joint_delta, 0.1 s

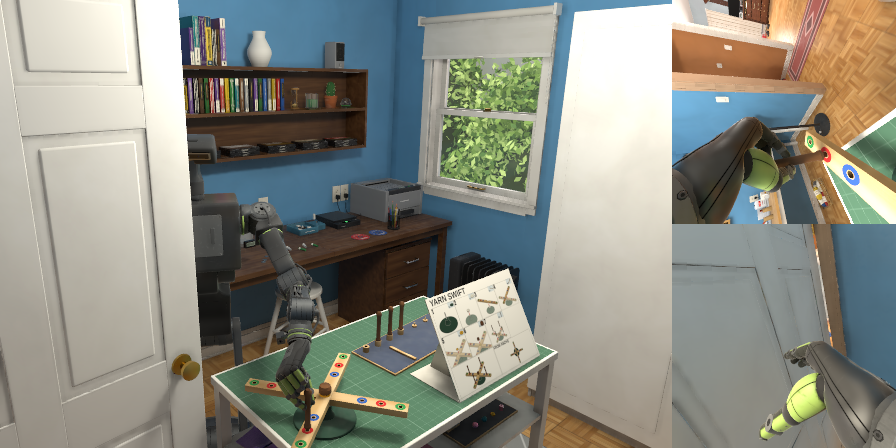R joints 68 78 -9 139 -111 87 -74, 392 -283 535, 70 51 -50, 69 -66 29, 96, tips 15 -12 123, 21 106 124, 4 106 125, -13 107 122, -28 104 102. L joints 60 13 -24 47 34 -49 -63, 767 233 155, 55 38 -74, -57 82 0, 2, tips 15 -34 124, 16 -58 125, 7 -45 63, -10 -42 56, -22 -42 51. Torso joints 460. Base. Camera 1803 33 886, -93 24 -27, 25 97 1

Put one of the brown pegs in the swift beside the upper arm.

L495500500497501507497498t503488497i502510496m500501500r500500500l500500500 B500500500
